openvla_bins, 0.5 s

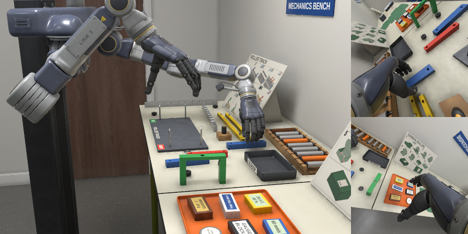R -9 -66 962, 1 96 28, 99 2 -12, 96, tips 15 -12 123, 21 106 124, 4 106 125, -13 107 122, -28 104 102. L 260 71 1434, 1 96 28, -8 -27 96, 46, tips 15 -16 124, 21 -77 126, 4 -77 125, -12 -78 122, -27 -80 109. Base. Camera 511, -2 -96 -28

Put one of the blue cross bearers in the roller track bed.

128 128 128 128 128 128 255 128 128 128 128 128 128 128 128 128 128 128 128 128 128 128 127 140 130 128 128 128 93 128 124 128 128 134 128 128 132 128 128 132 128 128 133 128 128 128 128
